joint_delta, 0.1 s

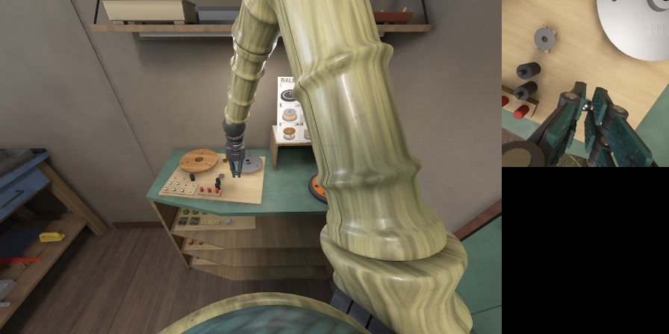R joints 145 2 -3 111 2 -33 19, 698 -262 94, 1 1 -100, -42 -91 -1, 11. Torso joints 634. Camera 126 -40 614, 69 -36 -63, -46 -89 0

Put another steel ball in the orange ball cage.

R514533465525479512471489
